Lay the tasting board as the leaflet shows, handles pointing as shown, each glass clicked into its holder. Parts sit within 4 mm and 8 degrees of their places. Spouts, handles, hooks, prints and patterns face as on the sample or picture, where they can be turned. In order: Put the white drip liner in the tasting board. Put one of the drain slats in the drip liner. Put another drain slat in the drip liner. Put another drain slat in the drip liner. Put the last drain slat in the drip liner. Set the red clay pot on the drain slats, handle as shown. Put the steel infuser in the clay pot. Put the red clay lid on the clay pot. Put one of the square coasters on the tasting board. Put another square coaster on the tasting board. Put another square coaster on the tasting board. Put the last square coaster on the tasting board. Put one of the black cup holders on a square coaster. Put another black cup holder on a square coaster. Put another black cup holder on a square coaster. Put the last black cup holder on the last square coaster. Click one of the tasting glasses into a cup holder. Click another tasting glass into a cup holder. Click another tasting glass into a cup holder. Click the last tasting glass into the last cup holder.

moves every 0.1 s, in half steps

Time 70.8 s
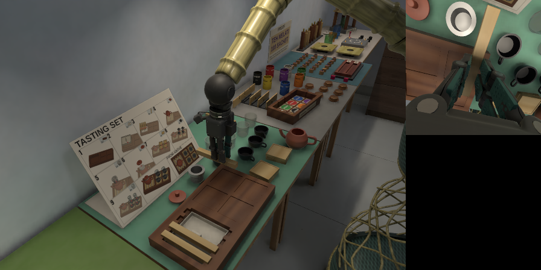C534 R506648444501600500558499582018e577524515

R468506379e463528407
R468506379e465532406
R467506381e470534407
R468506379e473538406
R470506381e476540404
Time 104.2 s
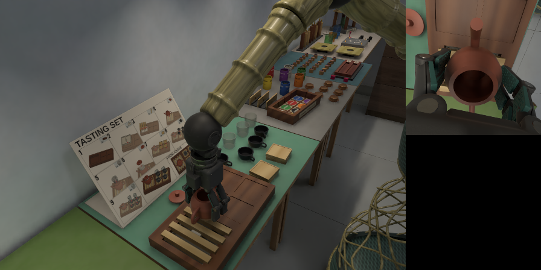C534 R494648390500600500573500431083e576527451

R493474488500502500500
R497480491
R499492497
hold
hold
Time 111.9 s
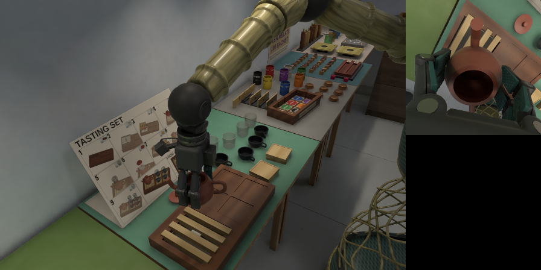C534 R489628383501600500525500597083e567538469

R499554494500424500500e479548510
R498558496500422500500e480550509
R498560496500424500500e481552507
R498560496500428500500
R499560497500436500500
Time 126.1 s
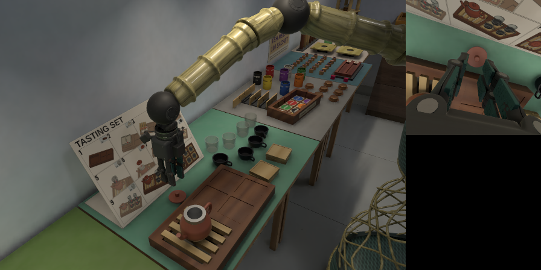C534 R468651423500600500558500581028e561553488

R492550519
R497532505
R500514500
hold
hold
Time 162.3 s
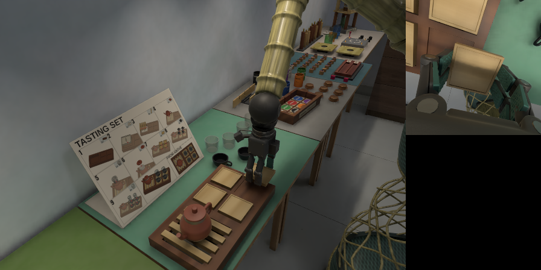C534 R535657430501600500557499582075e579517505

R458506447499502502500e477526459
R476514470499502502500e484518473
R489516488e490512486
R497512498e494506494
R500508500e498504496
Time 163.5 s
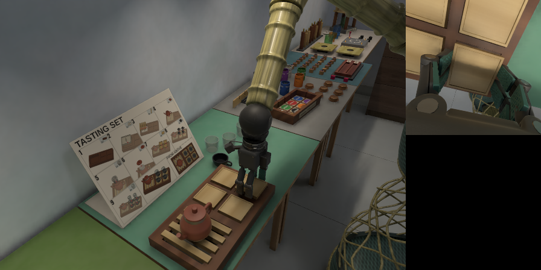C534 R529661422500600500558500582075e575522498

R501506498
R501508498
R500508500
R500508500
R500508500
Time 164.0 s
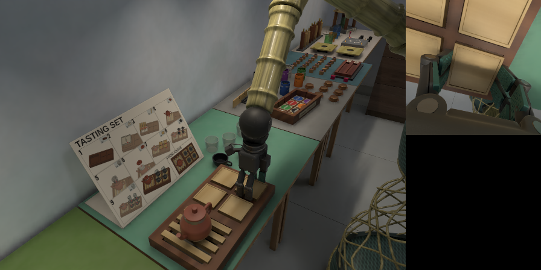C534 R529663422500600500558500582075e574523497

hold
hold
R500500500500500500510
R500500500500500500507
hold
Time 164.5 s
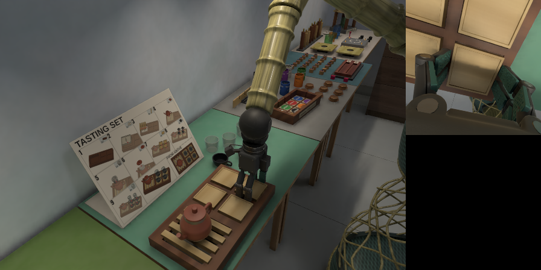C534 R529664422500600500558500582083e574524497

hold
R500498500
R500486500
R500474504
R489468528500504500500e513488532
R474470555500508500490e513492549
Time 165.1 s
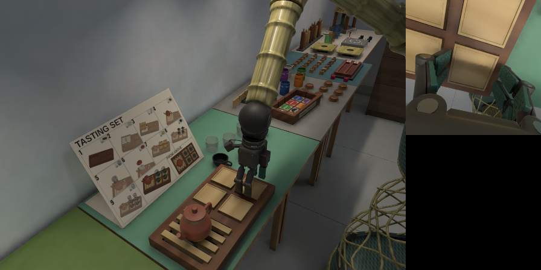C534 R529660423500600500558500582083e576521500

R462478578500512500500e513496561
R457484592500516500500e514502564
R453490598500518500500e513506565
R451494602500518500500e514508564
R454498597502518501500e512510555
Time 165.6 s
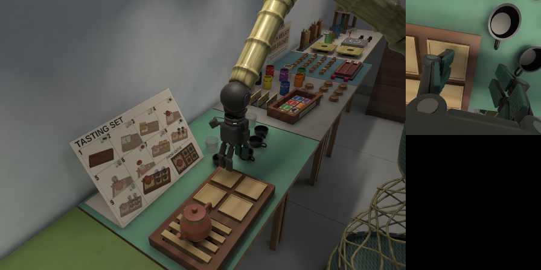C534 R516655448500600499570500572073e579522517

R457502592502516501500
R464508574500512500500
R472516558500508500500
R485522533
R496520509e493512503
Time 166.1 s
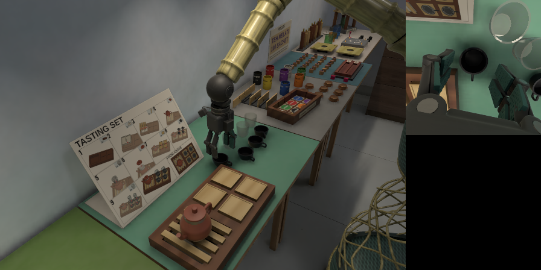C534 R508658466500600499576500565073e580526527

R500512500e494508498
Re498502496
hold
R501498498
hold
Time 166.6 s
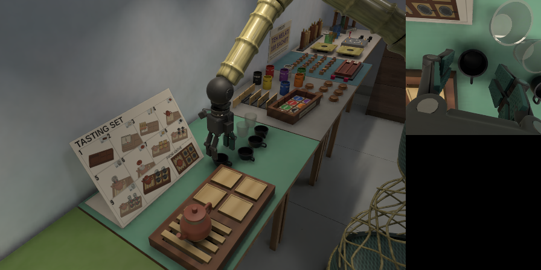C534 R507660466500600500576500565073e580527527

hold
R500518500
R498534499e484520495
R499540497e483524494
R499534497500498500500e487520494
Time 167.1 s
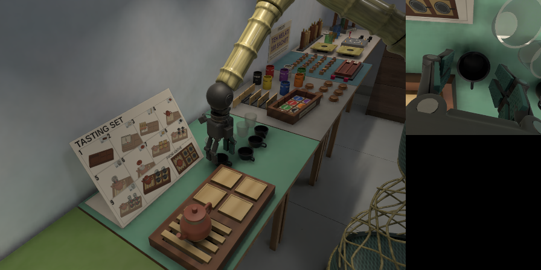C534 R507666466500600500576500565073e577530526

R500520500e492514497
R500508500e497506498
R500502500e498500499
hold
hold
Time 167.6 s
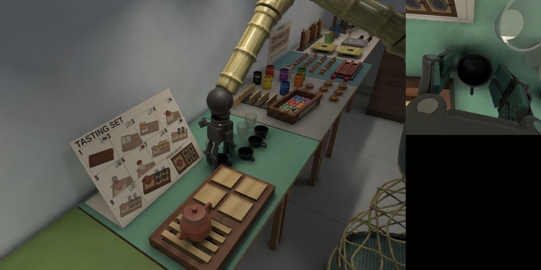C534 R507669466500600500576500565073e576532525

R500500500500500500480
hold
hold
hold
hold
R500498500502500501494
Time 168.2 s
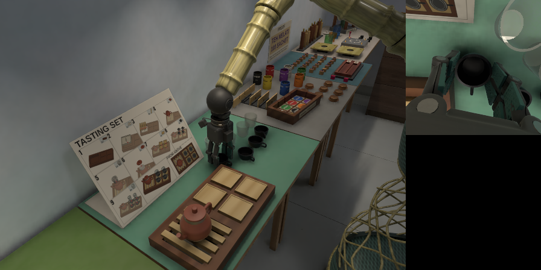C534 R507669466500600500576500565057e576532525

hold
hold
hold
R500486500
R501470498
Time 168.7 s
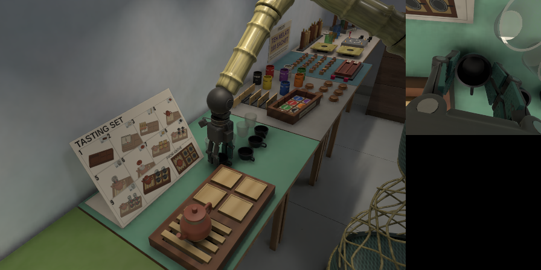C534 R507668466500600500576500565057e577531524

R500444496e518476512
R499424490500494500500e524470515
R495410475499484497500e522468507
R492410454499470497500e515474495
R486428436500452500500e500492486
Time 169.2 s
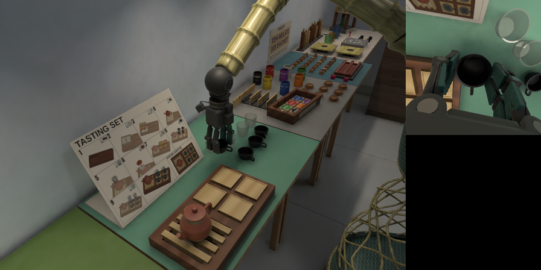C534 R506648461500600500567500574057e582523526

R484454425500436500500e485512479
R483478423501428498500e474526474
R484494425500426500500e470534473
R486504429500428500500e469538475
R488510430500428500500e468542472
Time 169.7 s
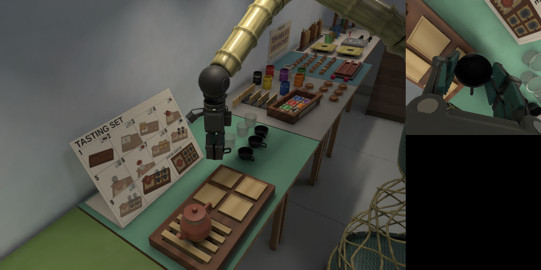C534 R502641443500600500515500599057e575530519

R485514431498428499500e468544468
R485518428498428499500e469544463
R484520425499430502500e468546458
R486526426499436502500e470544454
R489536436500450500500e473546457
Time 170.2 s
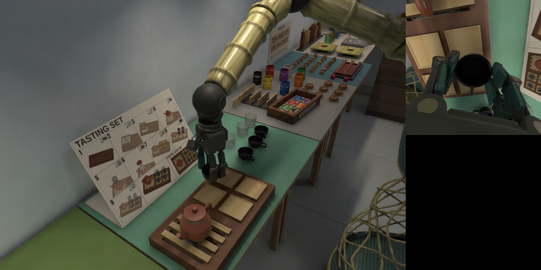C534 R498646422501600500446500584057e567542508

R489544450499464502500e476542463
R494538472499482502500e485530479
R498526492499494502500
R502512501
R502504501500500500500
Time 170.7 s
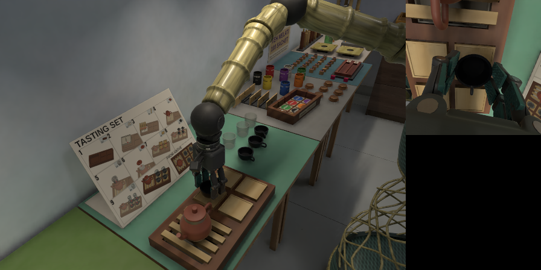C534 R497655415500600500433500574057e563549503

hold
hold
R500504500
R501510503
R502512501
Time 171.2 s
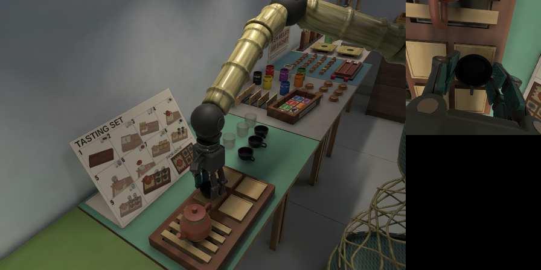C534 R497656415500600500433500574057e563550503

R500510500
hold
R501502498500500500512
hold
R500500500
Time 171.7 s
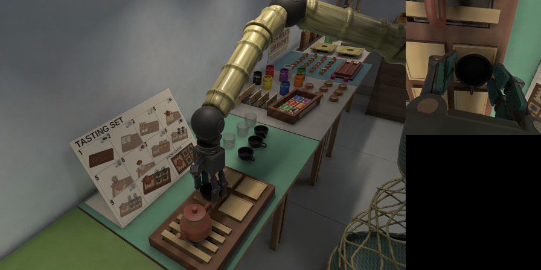C534 R497658415500600500433500574069e563550502

hold
R500500500
hold
hold
R500486500
R502470501
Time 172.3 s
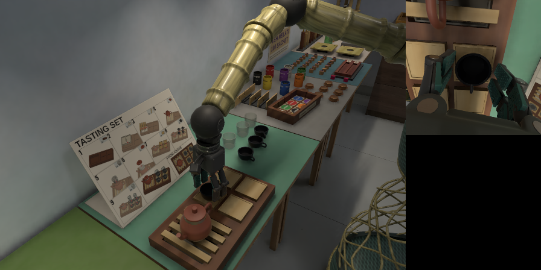C534 R497656415500600500433500574069e563550502

R510450514500508500500e513470520
R518440531500520500500e522456536
R531452558500540500500e531446551
R544476576500558500503e539444561
R548494581500568500500e539450558
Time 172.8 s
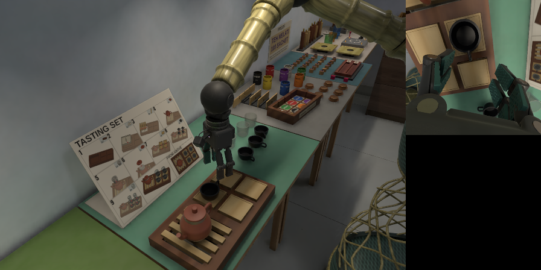C534 R505645429499600500462500592072e570538513

R546506580500572500500e538454551
R543512573500572500500e535458542
R543514573501574498500e534460536
R541512572501574498500e534460532
R543514570500574500500
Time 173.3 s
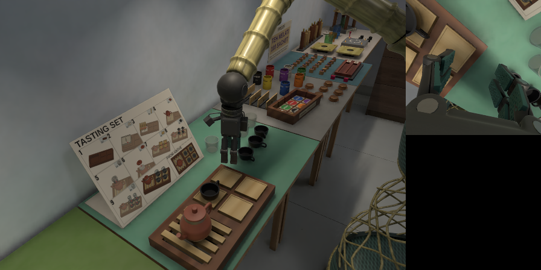C534 R516649449500600500529500596072e580526525

R541516572500572500500
R543516573501572498500e535462523
R544518576501570498500e536468526
R545522577500564500500e534470522
R542526568500550500500
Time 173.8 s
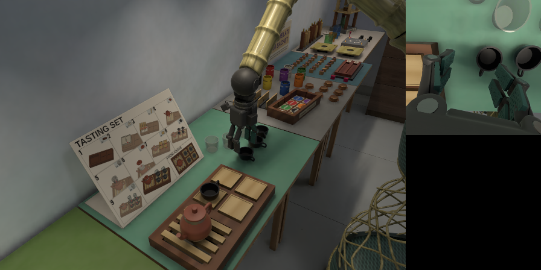C534 R528654469500600500580500560072e590516531

R533528555500538500500
R518528531501520498500
R507522512501508498500
R502514501
hold
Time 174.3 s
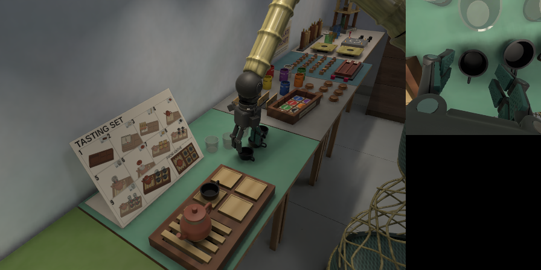C534 R531660475500600500588500548072e591514532

hold
hold
R498516499500492500500e491516506
R498534499500484500500e482526505
R500542500e479526499
R500536500e482518491
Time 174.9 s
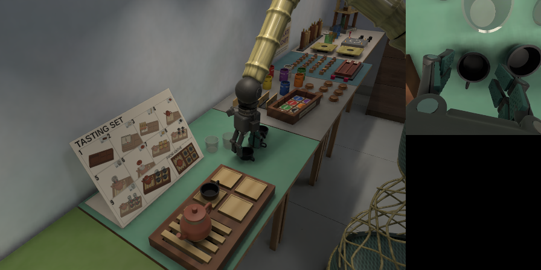C534 R531665475500600500584500554072e588519532

R501520498e488510492
R501508498e495504497
R500502500e498502499
hold
R500500500500500500481
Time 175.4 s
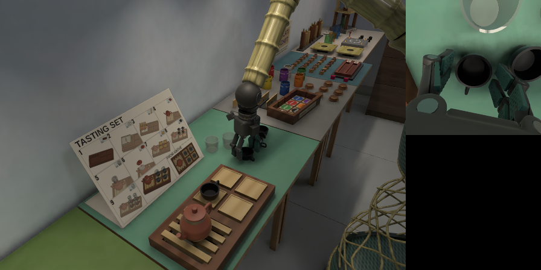C534 R531669475500600500584500554072e586520531

hold
hold
hold
hold
R501498498500500500495
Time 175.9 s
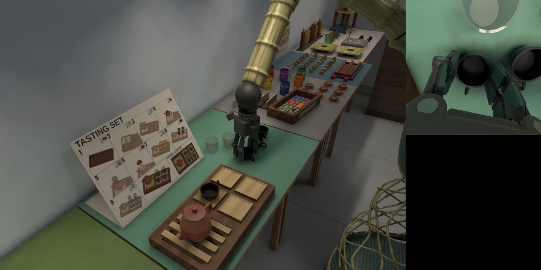C534 R531669475500600500584500554056e586520531

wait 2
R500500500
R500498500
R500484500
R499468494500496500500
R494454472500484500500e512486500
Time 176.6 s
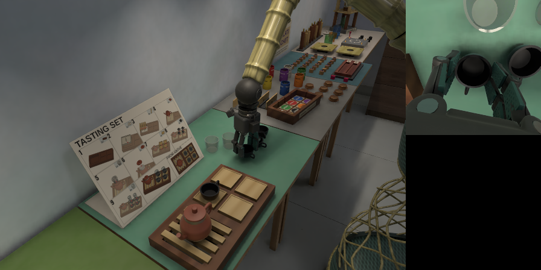C534 R531664474500600500583500556056e588518531

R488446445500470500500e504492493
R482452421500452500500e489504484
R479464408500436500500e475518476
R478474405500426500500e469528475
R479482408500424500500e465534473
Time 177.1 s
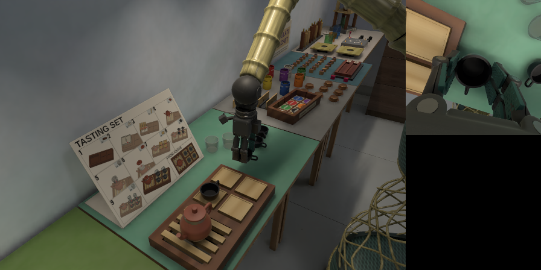C534 R526654452500600501542499591057e584520527

R481484412500424500500e465536473
R480486413500422500500e466536471
R481488416498422499500e467536469
R482488414498424499500e468536465
R482488414500424500500e468536460
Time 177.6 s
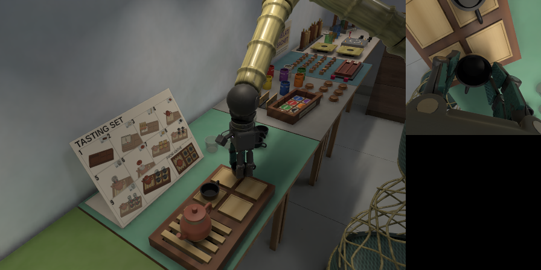C534 R521650428501600501471500596056e575530518

R479488410500424500500e467538455
R479492408499426502500e467540448
R480498406497430501500e469542442
R483512415500444500500e470544443
R486524434500460500500
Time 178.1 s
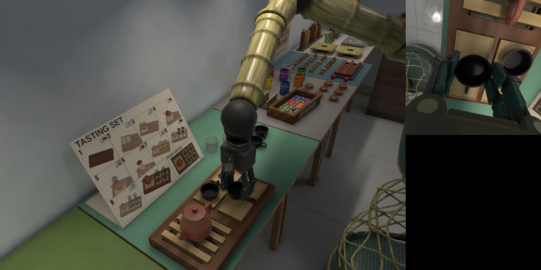C534 R516650405501600501421500562056e566541503

R491530463499478502500
R497526486
R500514500
hold
hold
hold
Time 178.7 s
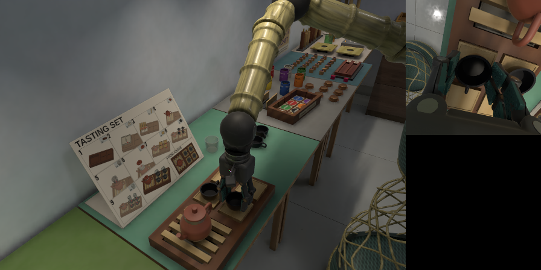C534 R515655402500600500418500557056e564545499

R502504501508500495500
R503510502514498490500
R503512499
R500508500504500498500
R499504502
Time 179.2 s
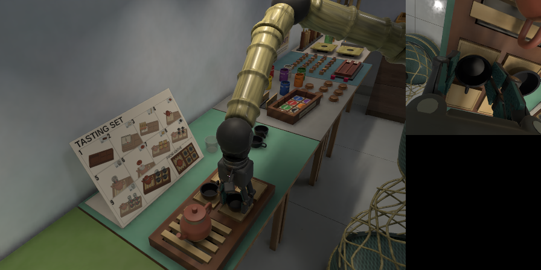C534 R515657402505600507417500556056e563547494

R500502500500500500512
hold
hold
hold
R500500500
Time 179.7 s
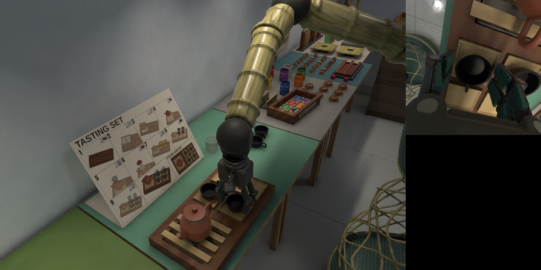C534 R515657402505600507417500556068e563547494

hold
hold
hold
R500484500
R501466503e506484509
R509446520500506500500e515470529
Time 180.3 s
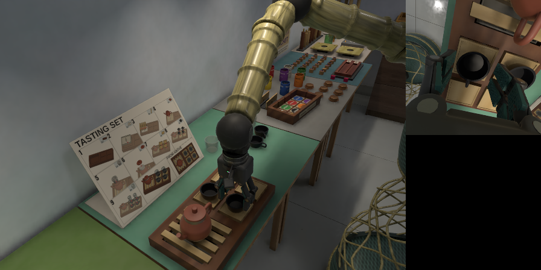C534 R516652403505600507418500557068e563545495

R516438546500512500500e524456551
R523450579499522502500e531452577
R533476604499532502497e538458596
R537498619497540501500e542464604
R539508623497546501500e546470601
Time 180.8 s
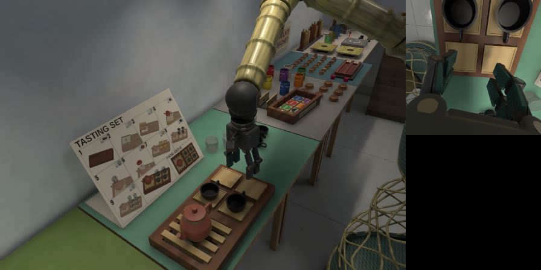C534 R522644424504600504433500574065e572534516

R539514623499550502500e549472598
R539518623499552502500e552476593
R539516620499552502500e557476589
R539518623499552502500e561478587
R539516623501552503500e563480583
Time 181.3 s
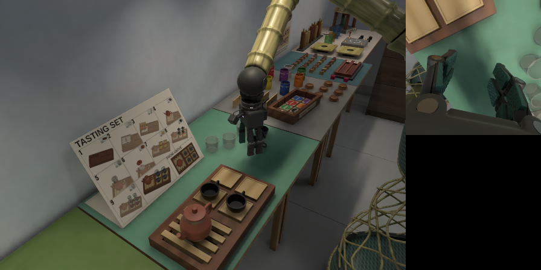C534 R533649461502600500480500598065e587527542

R539516620501550503500e565484580
R537518617501544503500e564490575
R535520611502538501500e561494568
R531524596502528501500e550500556
R523528575502520501500e535506542
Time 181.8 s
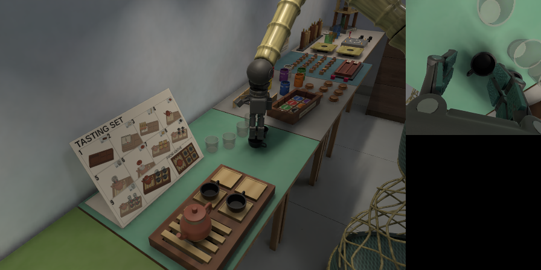C534 R542655490500600499515501599065e604525562

R512526544503512499500e515508521
R506524516
R500514500
R499504497
hold
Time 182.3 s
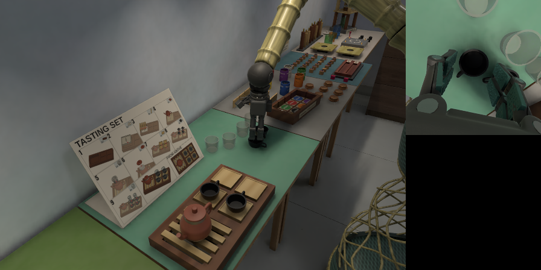C534 R544659494500600500518500598065e605527564

hold
R500518500
R499536502500502500500
R499542502e481522497
R500538500
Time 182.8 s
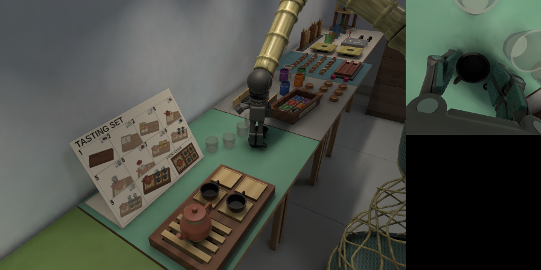C534 R543665494501600500519500598065e602529563

R501524498
R501510498
hold
hold
R500500500500500500488
hold
